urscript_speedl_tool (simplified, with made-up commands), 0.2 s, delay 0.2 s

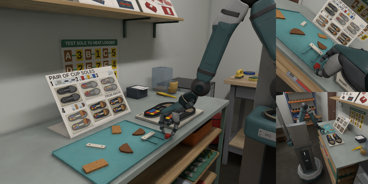R 128 386 810, -7 99 -10, -83 0 55, 17, tips 15 24 124, 15 69 126, 6 43 74. Base. Camera 422, 0 25 97, 100 0 0

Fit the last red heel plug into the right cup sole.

speedl(in_tool([-0.002, 0.001, 0.002, 0.00, 0.00, 0.00]), a=5)
rq_move(233)
set_thumb([0.000, 0.000, 0.000])
set_index([0.000, -0.006, 0.000])
set_middle([0.000, 0.000, 0.000])
set_base([0.000, 0.000, 0.00])
